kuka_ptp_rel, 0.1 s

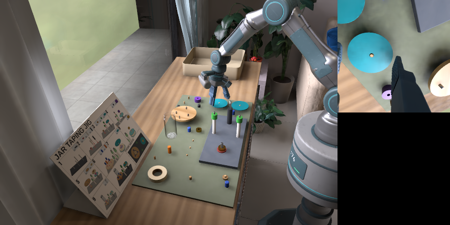R joints 47 41 99 17 38 0, 455 -397 45, 16 9 -98, 86 48 18, 90. Torso joints 228. Base. Camera 677 841 856, 1 -82 -57, -100 4 -8

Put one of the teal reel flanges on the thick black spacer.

PTP_REL {A1 -0.02, A2 0.51, A3 0.08, A4 0.22, A5 -0.56, A6 -0.26}
GRIP(90.0)
